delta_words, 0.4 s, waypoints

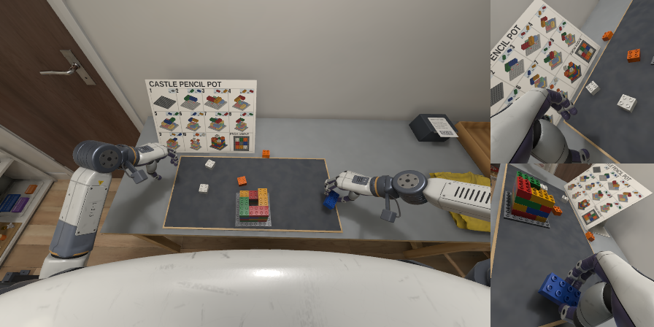R 315 627 260, -13 99 1, -80 -11 60, 26, tips 15 25 124, 24 66 126, 6 66 125, -9 40 58, -21 40 53. L -269 557 327, 0 100 0, -55 1 -83, 54, tips 15 -12 125, 24 -81 125, 6 -81 125, -10 -40 66, -22 -39 60. Base. Head -1 58. Camera 698, 0 85 53, 100 0 0

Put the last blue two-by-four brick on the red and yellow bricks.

R left 30 up 13 away 1 tipnear 1 cw 5 tipright 1 close 15t502523493i498487496m500489496r499501499l500501499 L right 0 close 1t500500500i500500500m500500500l501500500
